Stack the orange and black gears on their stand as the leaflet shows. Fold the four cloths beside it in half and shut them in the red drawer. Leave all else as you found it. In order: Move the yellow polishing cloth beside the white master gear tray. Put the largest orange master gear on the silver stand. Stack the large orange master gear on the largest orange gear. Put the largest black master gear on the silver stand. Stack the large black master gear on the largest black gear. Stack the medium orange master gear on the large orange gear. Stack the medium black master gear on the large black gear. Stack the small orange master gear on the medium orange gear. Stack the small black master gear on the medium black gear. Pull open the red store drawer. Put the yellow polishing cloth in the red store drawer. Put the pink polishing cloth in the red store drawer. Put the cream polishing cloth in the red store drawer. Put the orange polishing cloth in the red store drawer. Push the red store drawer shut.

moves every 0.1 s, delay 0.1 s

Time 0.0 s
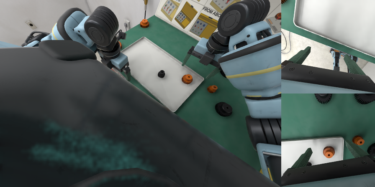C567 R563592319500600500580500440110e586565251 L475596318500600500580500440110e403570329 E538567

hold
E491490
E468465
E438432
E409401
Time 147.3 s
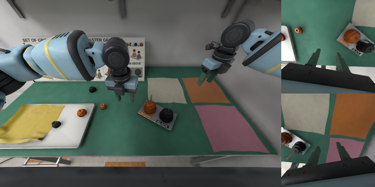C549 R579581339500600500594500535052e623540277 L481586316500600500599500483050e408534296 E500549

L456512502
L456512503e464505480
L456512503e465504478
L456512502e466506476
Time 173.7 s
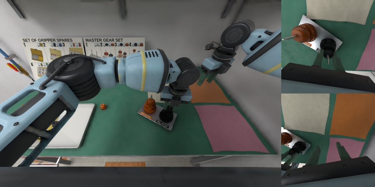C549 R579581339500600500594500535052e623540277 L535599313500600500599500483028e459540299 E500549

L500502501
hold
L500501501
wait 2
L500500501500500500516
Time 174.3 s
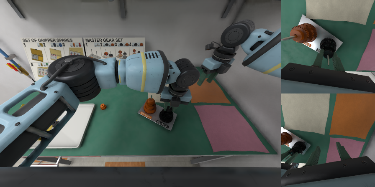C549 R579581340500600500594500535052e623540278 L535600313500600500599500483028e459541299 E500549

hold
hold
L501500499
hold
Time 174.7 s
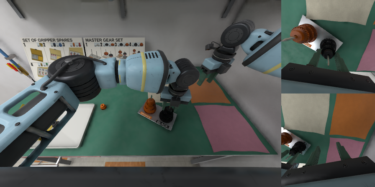C549 R579581339500600500594500535052e623540277 L535600313500600500599500483044e459541299 E500549

hold
hold
L500494500
L500487500
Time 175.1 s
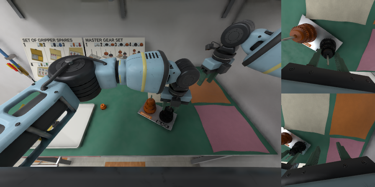C549 R579581339500600500594500535052e623540277 L536600313500600500599500483044e459541299 E500549

L499478500
L496473501
L489471503e489480501
L481474504500500500497e483483503
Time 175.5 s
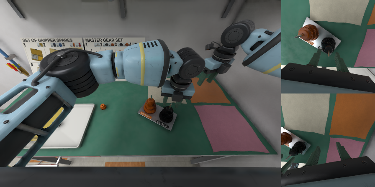C549 R579581339500600500594500535052e623540277 L534590313500600500599500483044e458537299 E500549

L471482505e473491505
L462490507e462494505
L456497508
L453501508
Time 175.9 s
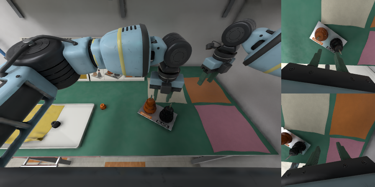C549 R579580339500600500594500535052e623540277 L521582316500600501599500483041e447531300 E500549

L452503508
L453503508
L453505508e458502495
L454508508e459503493
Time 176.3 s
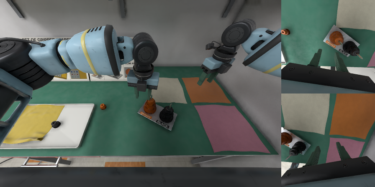C549 R579580339500600500594500535052e623540277 L501584319500600501599500483041e427532300 E500549

L455512508e460505491
L455515508
L455515508
L456518508
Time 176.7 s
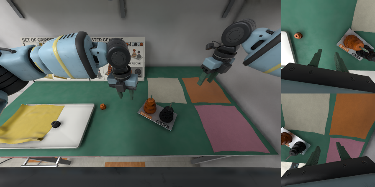C549 R579580339500600500594500535052e623540277 L481589323500600501599500483041e410534296 E500549

L456518508
L456517508
L456517508e469507482
L457517508e472505482
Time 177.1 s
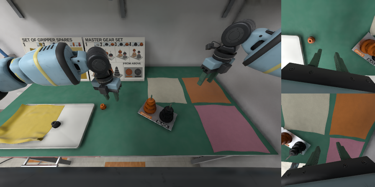C549 R579580339500600500594500535052e623540277 L462596326500600500599500483041e395539290 E500549

L461515507
L467513506
L476509505
L485506503
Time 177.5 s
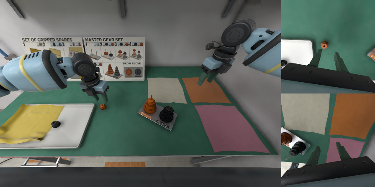C549 R579580339500600500594500535052e623540277 L446602329500600500599500483041e385542283 E500549

L493503501
hold
hold
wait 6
L500502500
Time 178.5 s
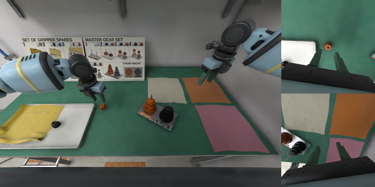C549 R579580339500600500594500535052e623540277 L443604330500600500599500483041e383543281 E500549

L500505500
L500510500
L500514501
L500517501
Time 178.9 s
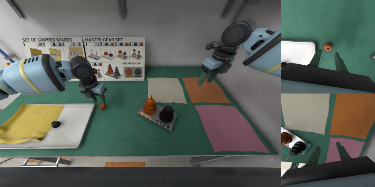C549 R579580339500600500594500535052e623540277 L443607330500600500599500483041e383544281 E500549

L500519500
L500518500
L500516500e503504502
L500511500
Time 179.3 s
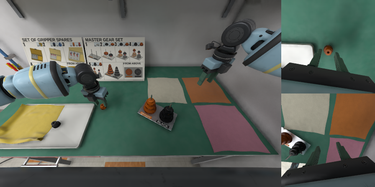C549 R579580339500600500594500535052e623540277 L443614330500600500599500483041e383548281 E500549

L500507500
hold
hold
hold
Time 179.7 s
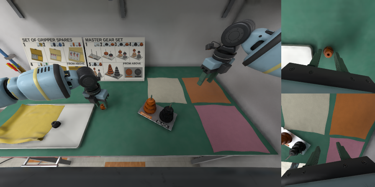C549 R579581339500600500594500535052e623540277 L443617330500600500599500483041e384549282 E500549

L500500500499500500460
hold
hold
hold
hold
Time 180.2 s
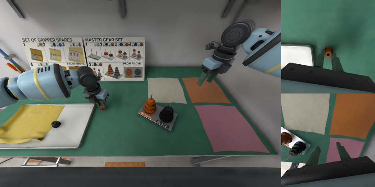C549 R579581339500600500594500535052e623540277 L443617330500600499599500483022e384549282 E500549

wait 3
L500495500
L501488500
L502478501
L504471500501500500500
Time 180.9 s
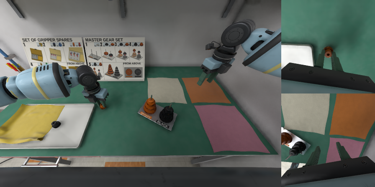C549 R579581339500600500594500535052e623540277 L443615330500600499599500483021e384548282 E500549

L511467499
L519467499
L529471499e517483513
L536474499
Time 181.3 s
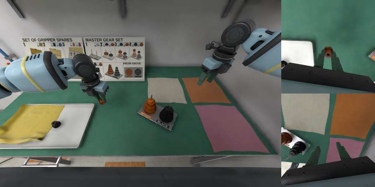C549 R579581339500600500594500535052e623540277 L448602330500600501599500483021e385543283 E500549

L540477498
L542478497
L542479497
L542478498
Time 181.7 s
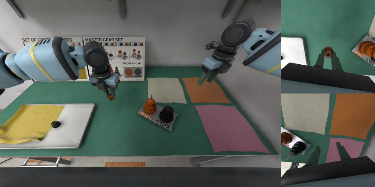C549 R579580339500600500594500535052e623540277 L464591329500600500599500483021e397537291 E500549

L542479498e534486513
L543480497e535485511
L543483497
L544486497
